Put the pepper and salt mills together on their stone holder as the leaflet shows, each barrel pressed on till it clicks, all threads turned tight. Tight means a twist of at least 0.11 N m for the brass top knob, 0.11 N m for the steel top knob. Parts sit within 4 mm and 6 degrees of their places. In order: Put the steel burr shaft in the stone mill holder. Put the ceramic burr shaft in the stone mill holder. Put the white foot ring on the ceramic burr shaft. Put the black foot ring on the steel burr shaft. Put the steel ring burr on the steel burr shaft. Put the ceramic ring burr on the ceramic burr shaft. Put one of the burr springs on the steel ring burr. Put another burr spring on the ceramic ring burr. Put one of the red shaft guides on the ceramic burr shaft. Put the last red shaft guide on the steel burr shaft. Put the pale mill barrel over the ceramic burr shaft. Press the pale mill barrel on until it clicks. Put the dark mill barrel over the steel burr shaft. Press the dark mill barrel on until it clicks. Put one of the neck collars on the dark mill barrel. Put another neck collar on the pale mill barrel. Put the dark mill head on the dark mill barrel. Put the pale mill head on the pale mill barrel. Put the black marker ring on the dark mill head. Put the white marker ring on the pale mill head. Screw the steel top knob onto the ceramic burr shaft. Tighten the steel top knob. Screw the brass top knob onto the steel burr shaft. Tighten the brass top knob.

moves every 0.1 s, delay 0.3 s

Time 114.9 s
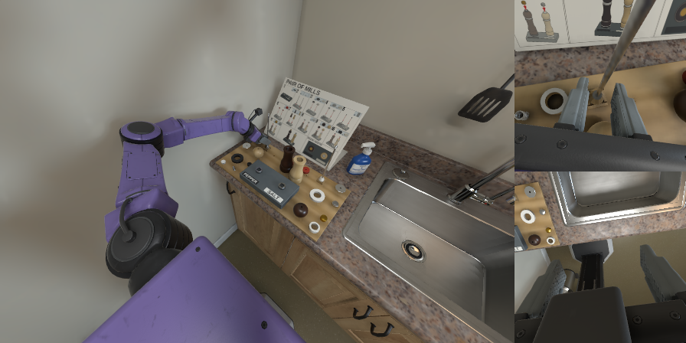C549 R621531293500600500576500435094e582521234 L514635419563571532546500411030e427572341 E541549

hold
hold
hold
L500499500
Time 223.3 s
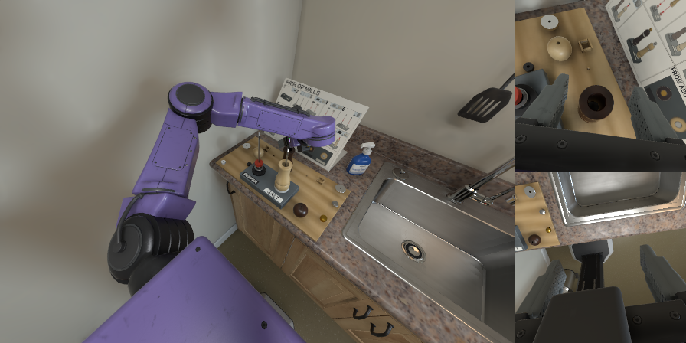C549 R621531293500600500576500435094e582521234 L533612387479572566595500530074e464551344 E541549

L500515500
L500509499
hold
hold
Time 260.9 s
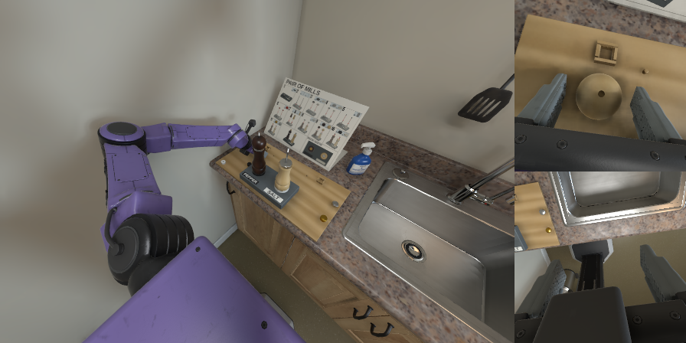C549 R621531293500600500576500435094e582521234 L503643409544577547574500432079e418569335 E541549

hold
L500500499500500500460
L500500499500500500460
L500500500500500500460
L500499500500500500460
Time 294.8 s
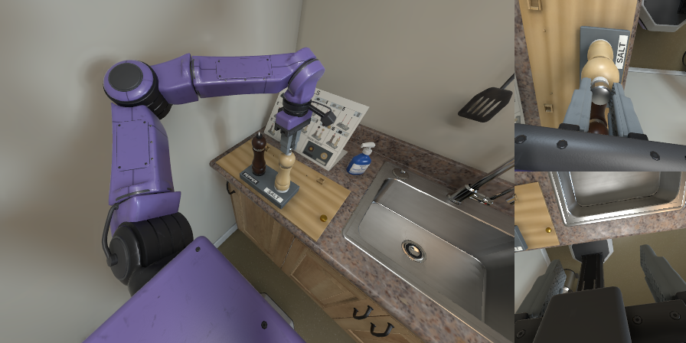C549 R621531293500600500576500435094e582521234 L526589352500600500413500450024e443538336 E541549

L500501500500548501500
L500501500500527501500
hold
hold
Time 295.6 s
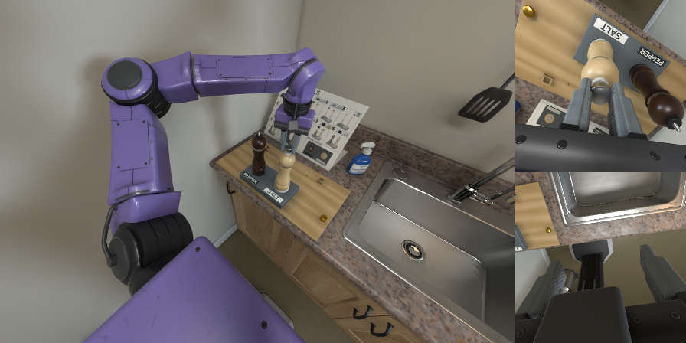C549 R621531293500600500576500435094e582521234 L526589352500600500409500540024e443537336 E541549

hold
L500500500500500500500
L500500500500488500500e500504503
L500500500500466500500
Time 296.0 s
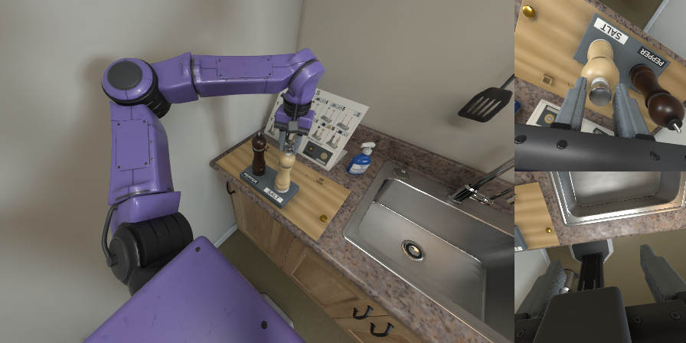C549 R621531293500600500576500435094e582521234 L526590352500600500408500540034e443537336 E541549

L500499500500444500500
L500499500500432500500
L500500500500428500500
L500500500500427500500
L500500499500427499500
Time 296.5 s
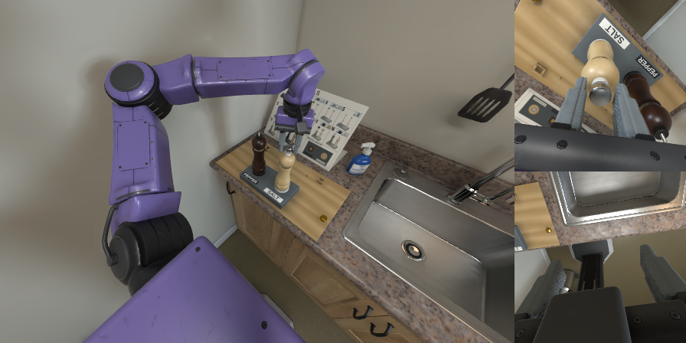C549 R621531293500600500576500435094e582521234 L526590352500600500400500502034e443538337 E541549

L500499499500427499500
L500500499500427500500
L500500500500427500500
L500500500500427500500
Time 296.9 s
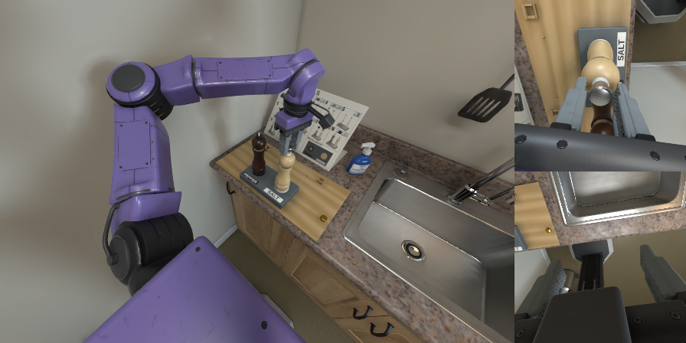C549 R621531293500600500576500435094e582521234 L526590352500600500431500428034e443539337 E541549

L500500500500427500500
L500500500500427500500
L500500500500427500500
L500499500501427500500
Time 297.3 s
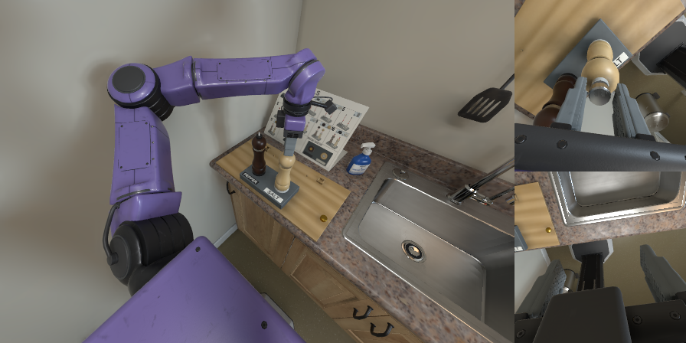C549 R621531293500600500576500435094e582521234 L526590352500600500507500400034e443540337 E541549

L500499500501427500500
L500499500500427500500
L500500499500427500500
L500500500500427500500
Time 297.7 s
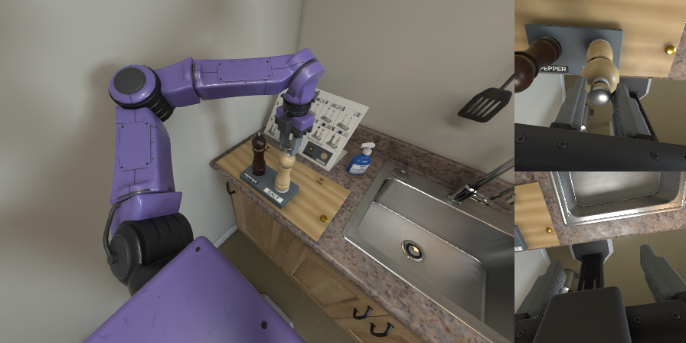C549 R621531293500600500576500435094e582521234 L526590352500600500578500438034e443540338 E541549

L500500500500427500500
L500500500500427500500e500506503
L500500500500427500500
L499500500500427500500
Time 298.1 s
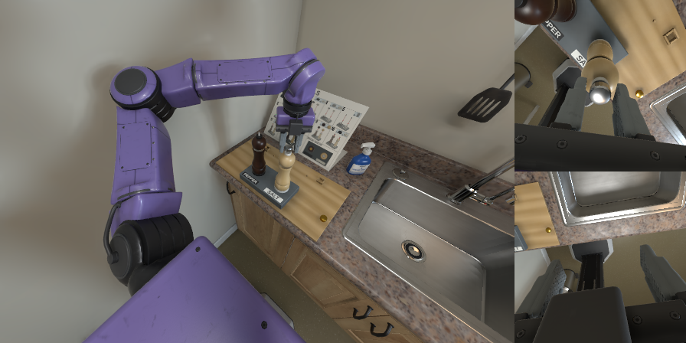C549 R621531293500600500576500435094e582521234 L526590352500600500599500516034e443541338 E541549

L500500500500427500500
L500500500500427500500
L500499499500427500500
L500499499500439500500
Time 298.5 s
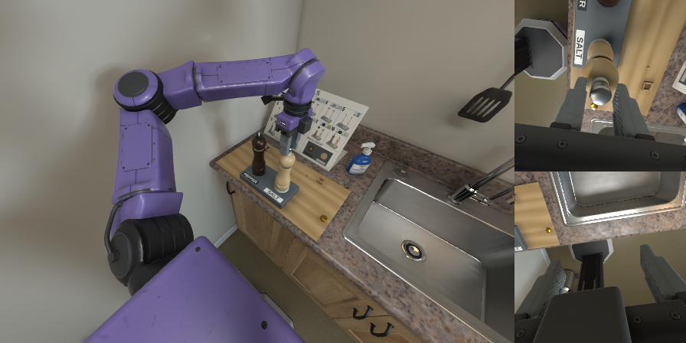C549 R621531293500600500576500435094e582521234 L526590352500600500555500584034e443543339 E541549

L500500500500461500500
L500500500
hold
hold
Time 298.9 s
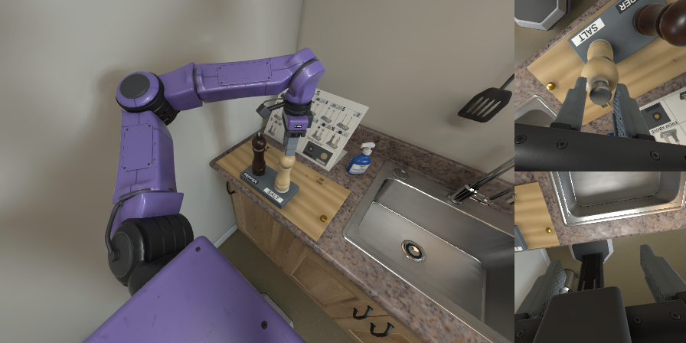C549 R621531293500600500576500435094e582521234 L526590352500600500481500598034e443544340 E541549

hold
L500500500500500500466
hold
hold
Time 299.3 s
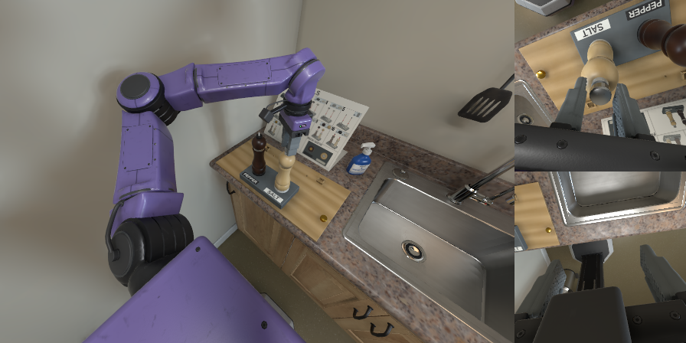C549 R621531293500600500576500435094e582521234 L526590352500600500472500596034e443544340 E541549

hold
L500500499500504500500
L500500499500523500500
L500500500500546500500
L500500500500563500500
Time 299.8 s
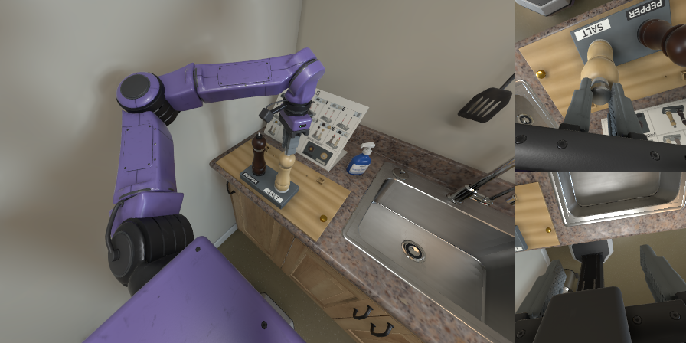C549 R621531293500600500576500435094e582521234 L526590352500600500472500596024e443544340 E541549

L500500500500570500500
L500500500500572500500
L500500499500573500500
L500500500500573500500
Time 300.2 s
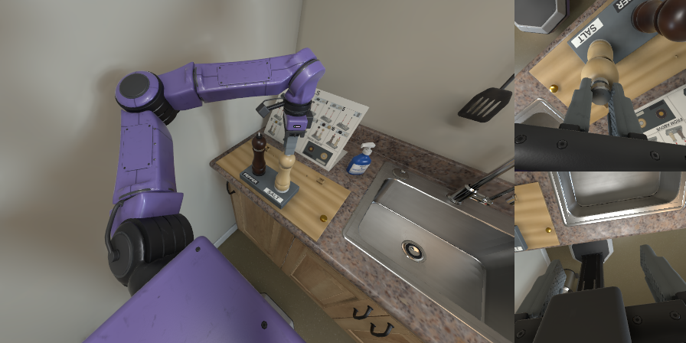C549 R621531293500600500576500435094e582521234 L526590352500600500521500598024e443543339 E541549

L500500500500573500500
L500500500500573500500
L500500500500573500500
L500500500500573500500
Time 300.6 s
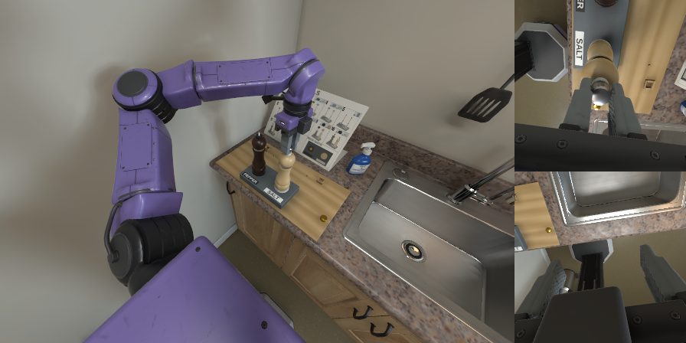C549 R621531293500600500576500435094e582521234 L526590352500600500586500551024e443542338 E541549

L500500500500574500500
L500500499500574500500
L500500499500573500500
L500499499500573500500
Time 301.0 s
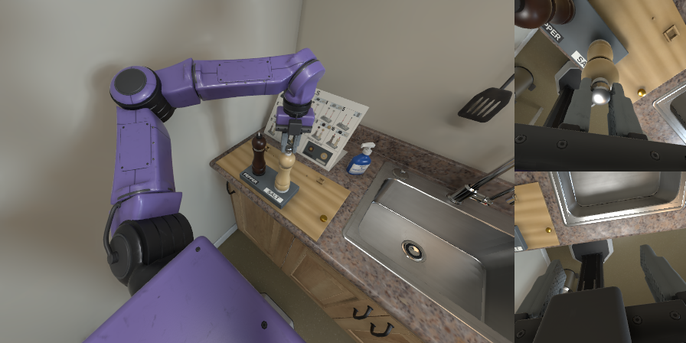C549 R621531293500600500576500435094e582521234 L526590352500600500596500471024e443540338 E541549

L500499500500573500500
L500499500500573501500
L500499500500573501500
L500499500500573500500
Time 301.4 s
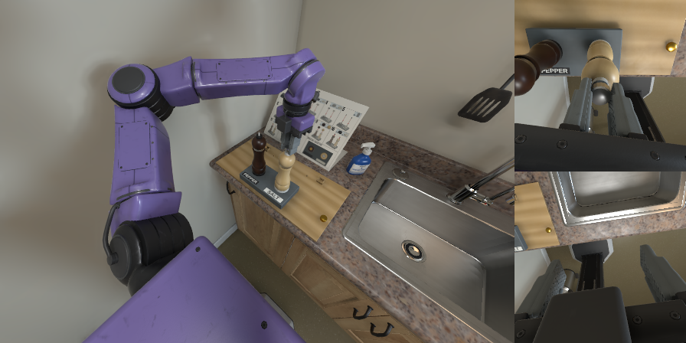C549 R621531293500600500576500435094e582521234 L526590352500600500542500409024e443539337 E541549

L500499500500573500500
L500499500500573500500
L500499500500573500500
L500499499500573500500
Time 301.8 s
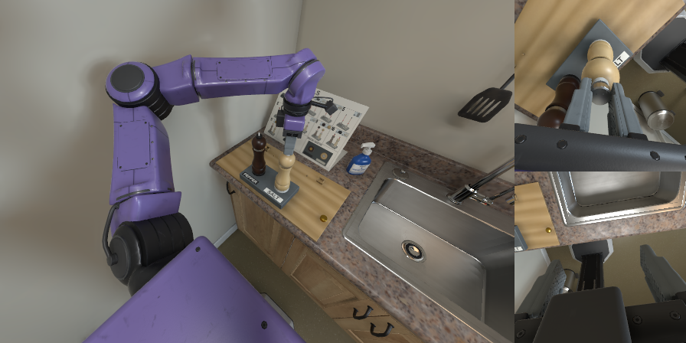C549 R621531293500600500576500435094e582521234 L526590352500600500462500408024e443539337 E541549

L500499499500573500500
L500499499500574500500
L500499500500570500500
L500499500500550500500
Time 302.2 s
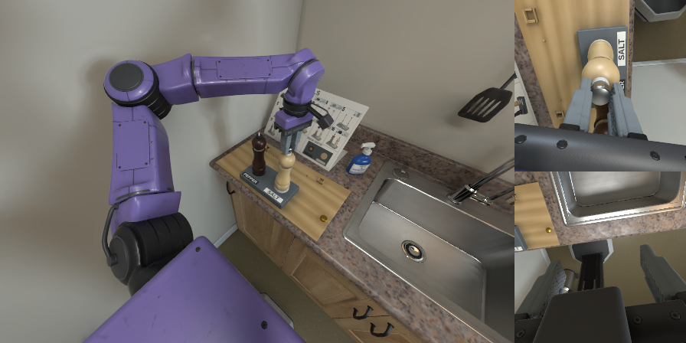C549 R621531293500600500576500435094e582521234 L526590352500600500406500466024e443538336 E541549

L500499500500528500500
hold
hold
hold
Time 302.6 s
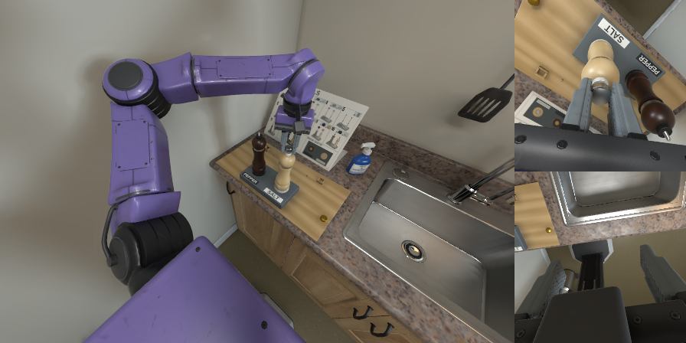C549 R621531293500600500576500435094e582521234 L526590352500600500407500535024e443537336 E541549

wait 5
L500498499500500500511
hold
hold
hold
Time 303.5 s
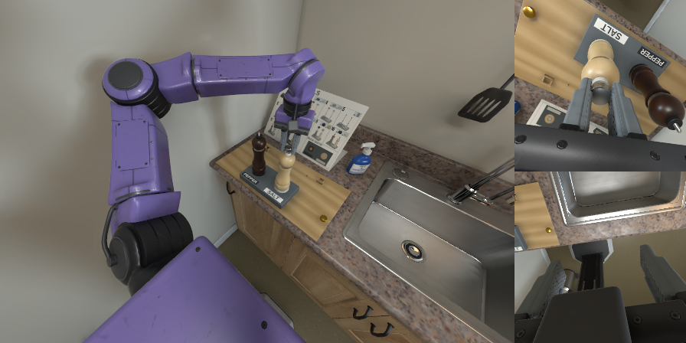C549 R621531293500600500576500435094e582521234 L526590352500600500408500540024e443537336 E541549

L499500500500487500500
L499501500500465500500e499504502
L500500500500444500500
L500500500500432500500
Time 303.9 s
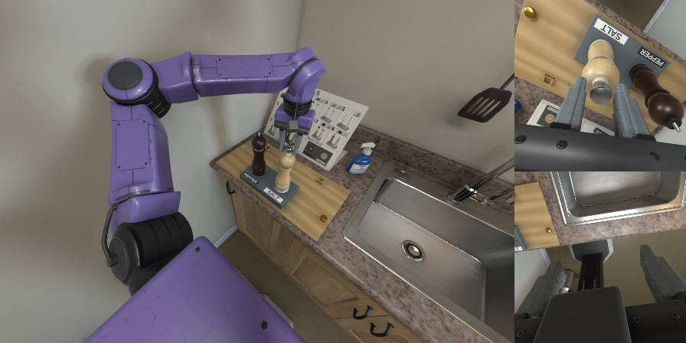C549 R621531293500600500576500435094e582521234 L526589352500600500407500538035e443537336 E541549

L500500500500428500500
L500500500500427500500
L500500500500426500500
L500500500500426500500
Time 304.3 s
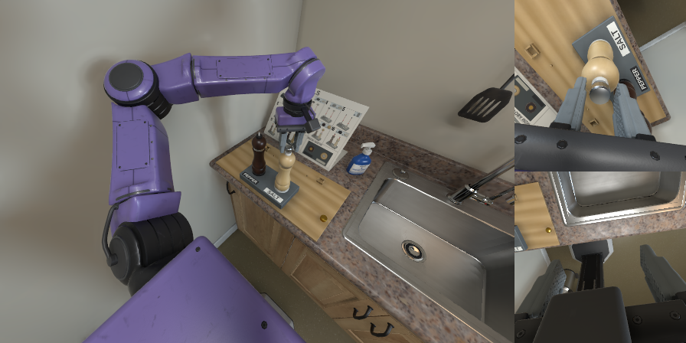C549 R621531293500600500576500435094e582521234 L526589352500600500404500471035e443538336 E541549

L500500500500426500500
L500500500500427500500
L500500500501427500500
L500500499501426500500
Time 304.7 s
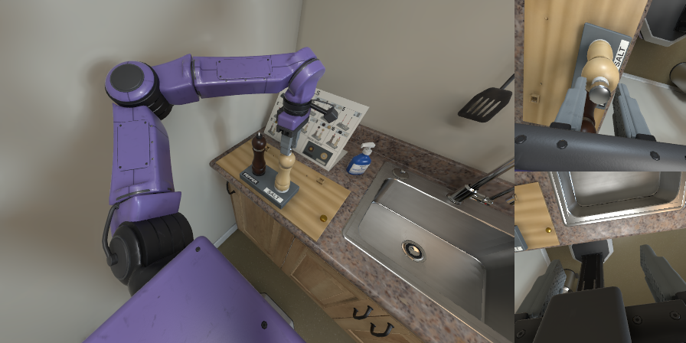C549 R621531293500600500576500435094e582521234 L526589352500600500458500409035e443539337 E541549

L500500499500426500500
L500500499500426500500e500506503
L500500500500427500500
L500500500500427500500
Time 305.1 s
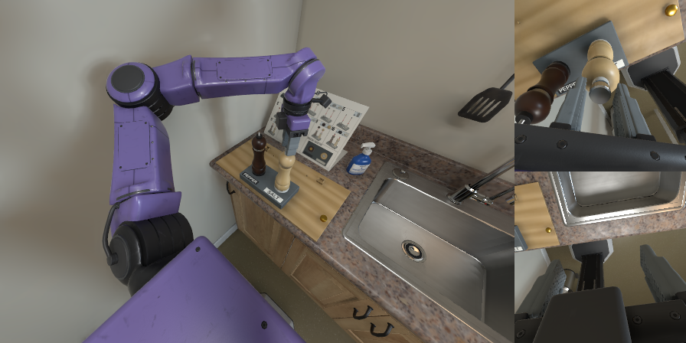C549 R621531293500600500576500435094e582521234 L526589352500600500539500408035e443539337 E541549

L500499500500426500500
L500500500500426500500
L500500500500426500500
L500500500500426500500
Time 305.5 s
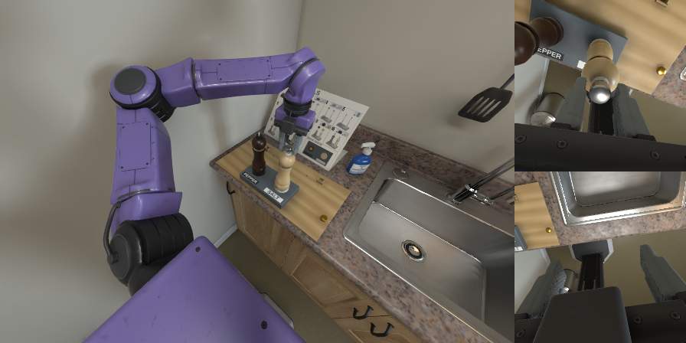C549 R621531293500600500576500435094e582521234 L526589352500600500594500467035e443541338 E541549

L500500500500426500500
L500500500500427500500
L500500500500427500500
L500500500500427500500
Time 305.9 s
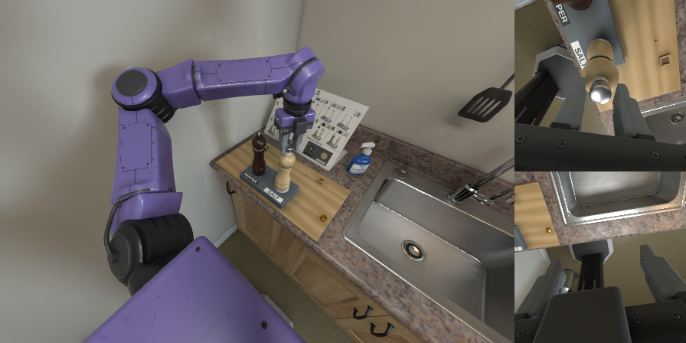C549 R621531293500600500576500435094e582521234 L526589352500600500587500549035e443542338 E541549

L500500500500426500500
L500500499500426500500
L500499499500439500500
L500500499500461500500
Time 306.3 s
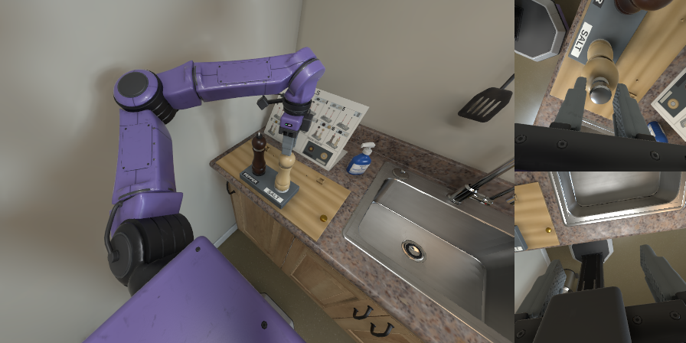C549 R621531293500600500576500435094e582521234 L526589352500600500523500597035e443543339 E541549

hold
L500500500
hold
hold
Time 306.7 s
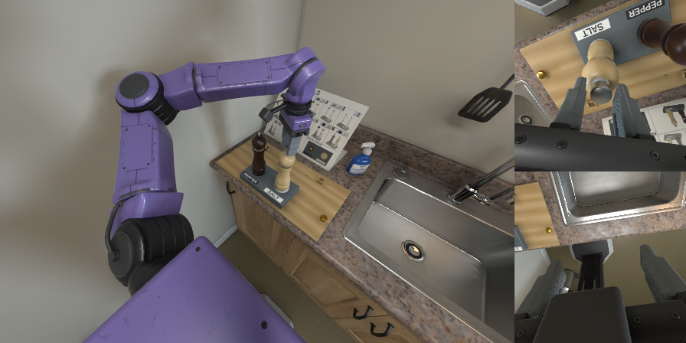C549 R621531293500600500576500435094e582521234 L526589352500600500469500595035e443544339 E541549

L500500500500500500466
hold
hold
hold
L500500500500504500500
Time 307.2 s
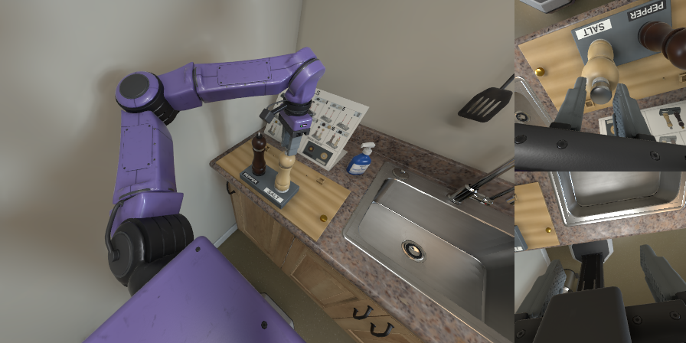C549 R621531293500600500576500435094e582521234 L526589352500600500468500595024e443544339 E541549

L500500500500523500500
L500500500500546500500
L500500500500564500500
L500500500500571500500
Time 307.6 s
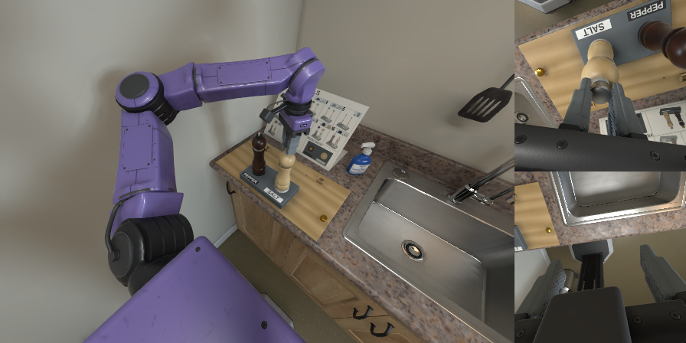C549 R621531293500600500576500435094e582521234 L526589352500600500474500597024e443544339 E541549

L500500500500573500500
L500500500500573500500
L500500500500574500500
L500500499500574500500
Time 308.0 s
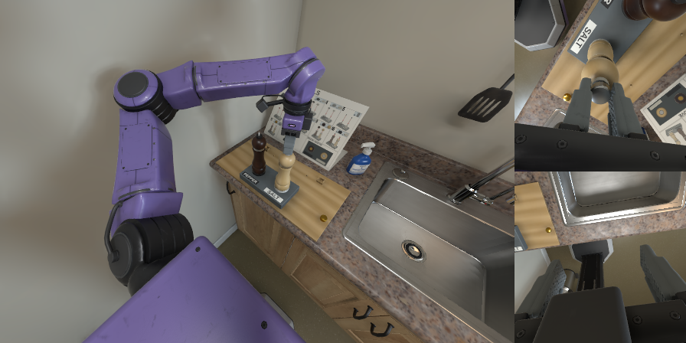C549 R621531293500600500576500435094e582521234 L526589352500600500547500588024e443542339 E541549

L500500499500574500500
L500500500500573500500
L500500500500573500500
L500500500500574500500
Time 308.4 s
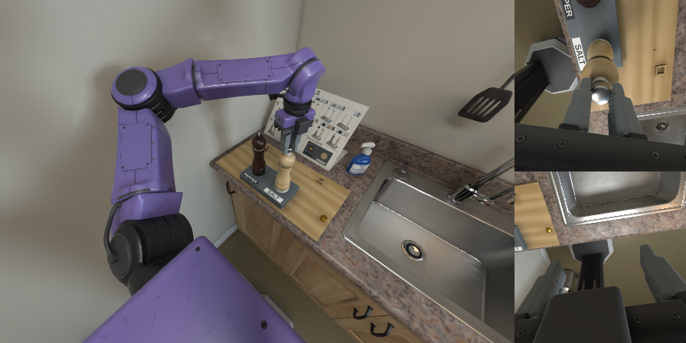C549 R621531293500600500576500435094e582521234 L526589352500600500597500524024e443541338 E541549

L500500500500574500500
L500500500500574500500
L500500500500574500500
L500500500500574500500
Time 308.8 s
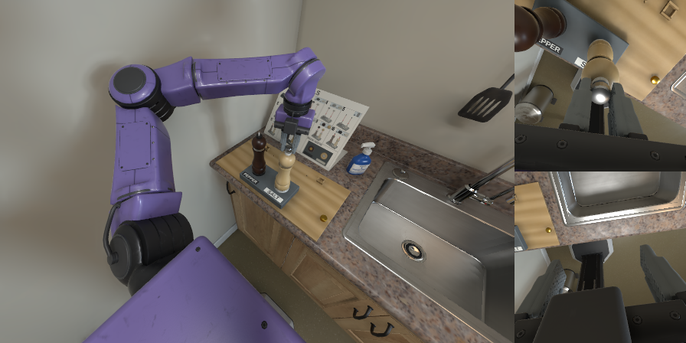C549 R621531293500600500576500435094e582521234 L526589352500600500583500444024e443540337 E541549

L500500499500574500500
L500500499500573500500
L500500499500573500500
L500500500499574500500
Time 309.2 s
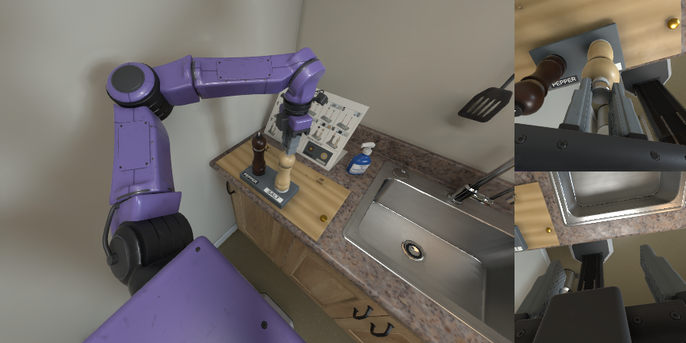C549 R621531293500600500576500435094e582521234 L526589352500600500514500401024e443539337 E541549

L500500500499574500500
L500500500499574501500
L500500500500574500500
L500500499500574500500
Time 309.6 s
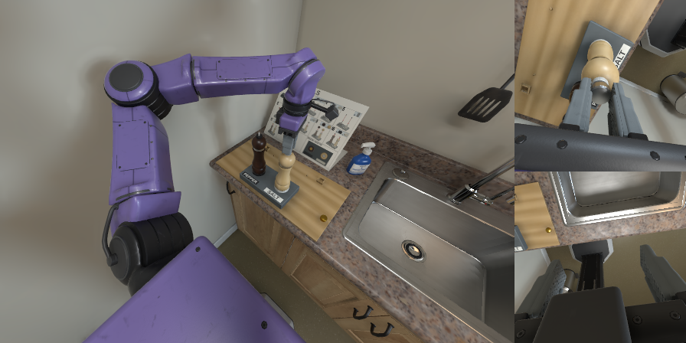C549 R621531293500600500576500435094e582521234 L526589352500600500436500423024e443538336 E541549

L500500499500573500500
L500500500500570501500
L500500500500550501500
L500500500500528500500
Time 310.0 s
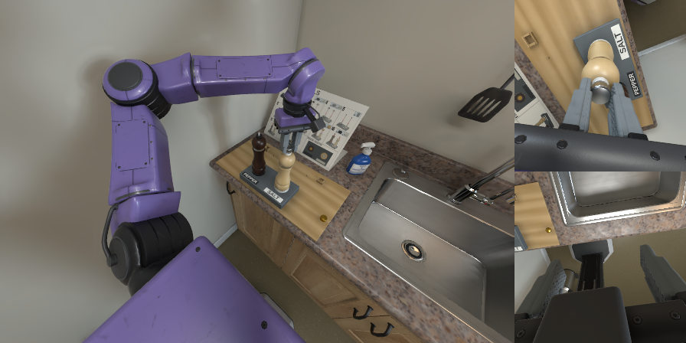C549 R621531293500600500576500435094e582521234 L526589352500600500400500496024e443537336 E541549

hold
hold
hold
hold
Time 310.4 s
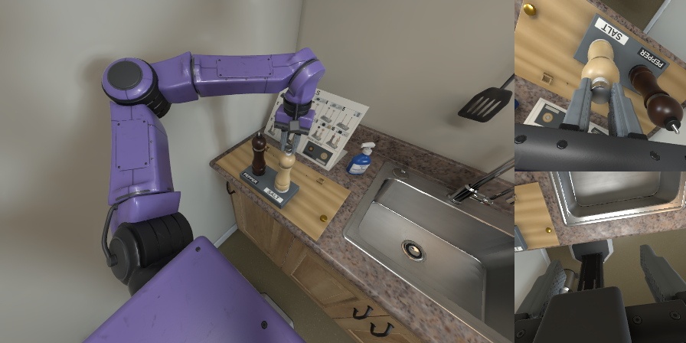C549 R621531293500600500576500435094e582521234 L526590352500600500408500540024e443537336 E541549

hold
hold
L500501500
hold
hold
L500501500500500500510
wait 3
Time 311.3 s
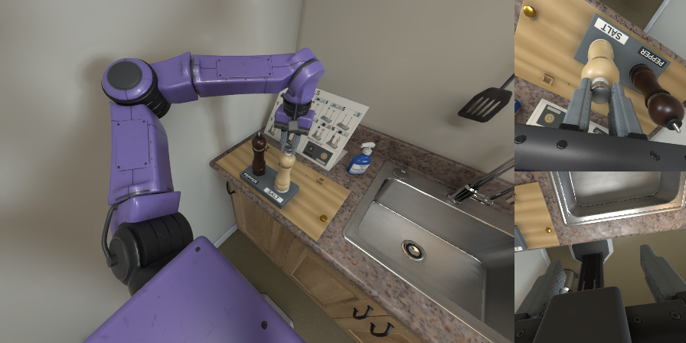C549 R621531293500600500576500435094e582521234 L526590352500600500408500540034e443537336 E541549

L500500500500488500500
L500500500500465500500e500504503
L500500500500444500500
L500500500500432500500
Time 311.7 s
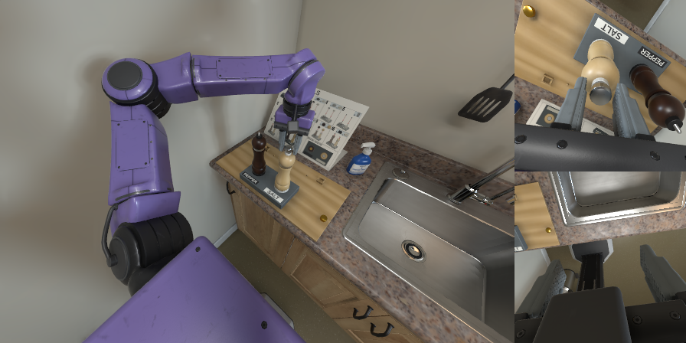C549 R621531293500600500576500435094e582521234 L526590352500600500407500538034e443537336 E541549

L500500500500428500500
L500500500500427500500
L500499500500426500500
L500499500500426500500
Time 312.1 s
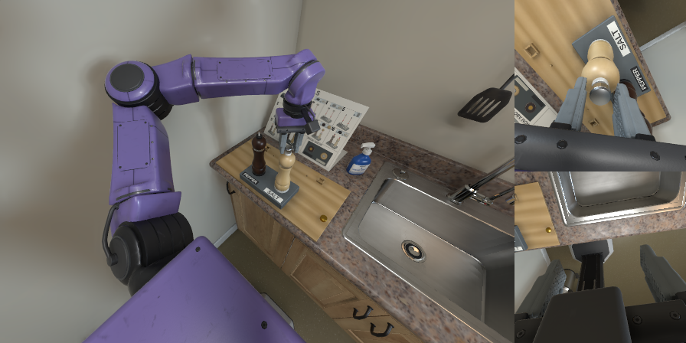C549 R621532293500600500576500435094e582521234 L526590352500600500404500471034e443539337 E541549

L500500500500426500500
L500500500500427500500
L500500500500427500500
L500500499501427500500
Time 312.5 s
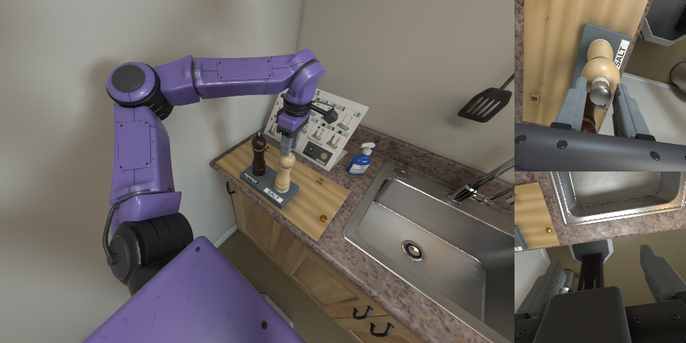C549 R621531293500600500576500435094e582521234 L526590352499600500458500409034e443539337 E541549

L500500499501426500500
L500500499501426500500
L500500500500426500500
L500500500500426500500
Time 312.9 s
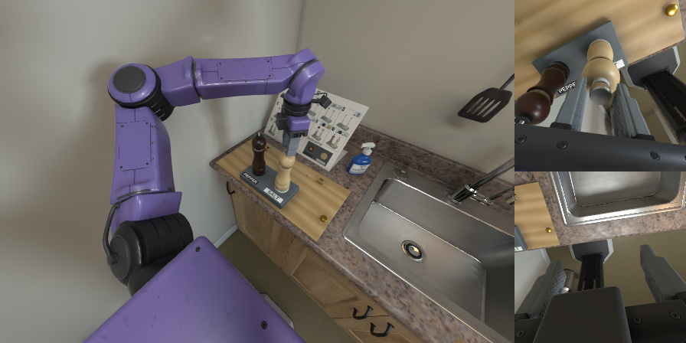C549 R621532293500600500576500435094e582521234 L526590352499600500539500408034e443540337 E541549

L500500500500426500500
L500500500500426500500
L500500500500427500500
L500500500501427500500
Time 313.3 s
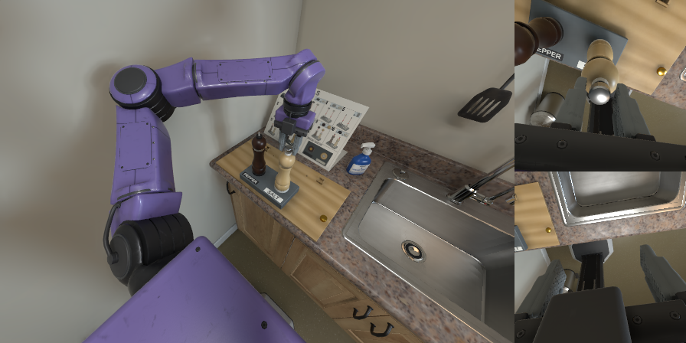C549 R621532293500600500576500435094e582521234 L526590352500600500595500467034e443541338 E541549

L500500500501427500500e499506503
L500499500501426500500
L500500500500426500500
L500500500500426500500
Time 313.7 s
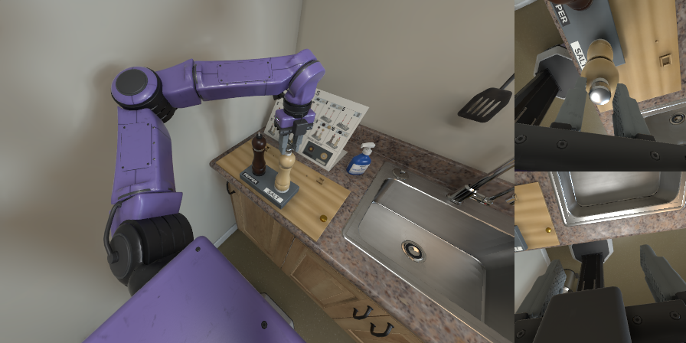C549 R621532293500600500576500435094e582521234 L526590352500600500588500548034e443542338 E541549

L500500500500427500500
L500500499500427500500
L500500499500439500500
L499500500500461500500
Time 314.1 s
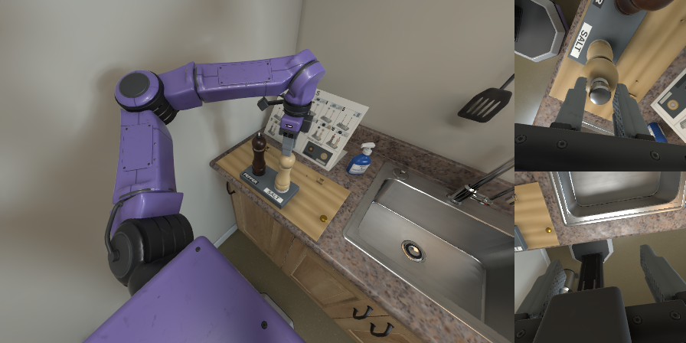C549 R621532293500600500576500435094e582521234 L526590352500600500523500597034e443543339 E541549

hold
hold
hold
hold
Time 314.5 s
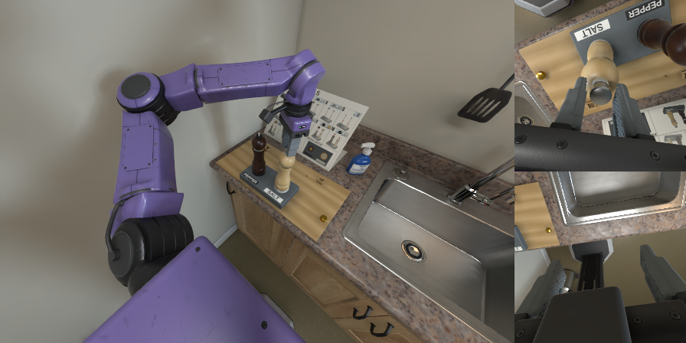C549 R621532293500600500576500435094e582521234 L526590352499600500469500595034e443544340 E541549

L501500499500500500466
hold
hold
L500500500
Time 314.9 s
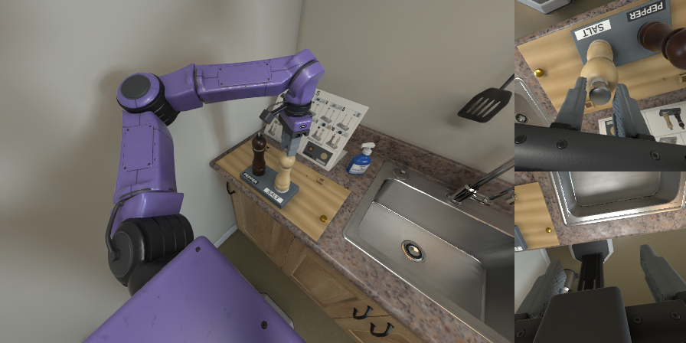C549 R621532293500600500576500435094e582521234 L526590352499600500469500595024e443544340 E541549

L500500500500504500500
L500500500500523500500
L500500500500546500500
L500500500500563500500
L500500500500571500500
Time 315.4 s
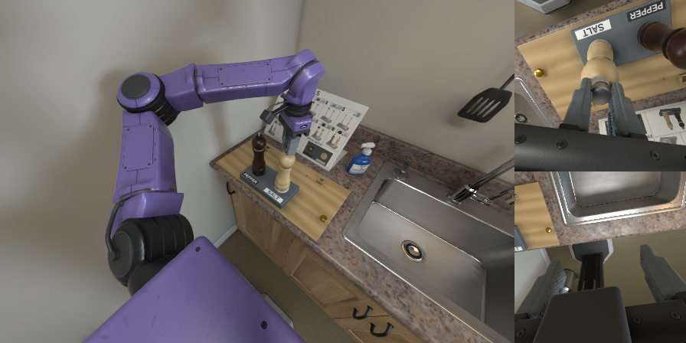C549 R621532293500600500576500435094e582521234 L526590352499600500471500596024e444544340 E541549

L500500500500573500500
L500500499500574500500
L500500500500573500500
L500500500500573500500
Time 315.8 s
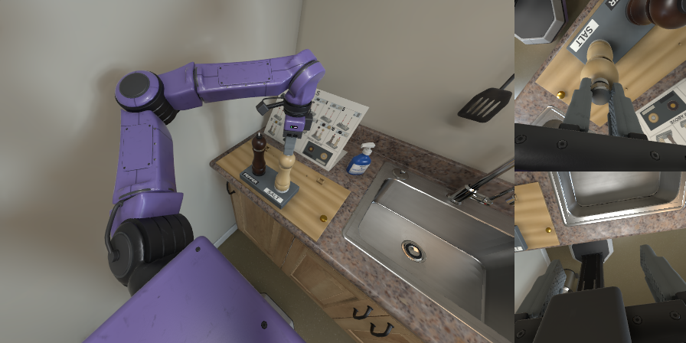C549 R621532293500600500576500435094e582521234 L526590352500600500537500593024e443543339 E541549

L500500500499574500500
L500500500500574500500
L500499500500574500500
L500499499500574500500
